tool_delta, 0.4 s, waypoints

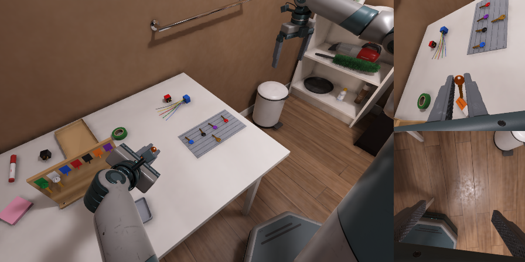R 382 491 843, 0 100 0, 93 0 37, 128. L -176 517 385, 10 58 81, 72 52 -46, 19. Base. Camera 655, -5 74 67, 100 6 0

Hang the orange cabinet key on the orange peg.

L441465452541504451493 B500500500
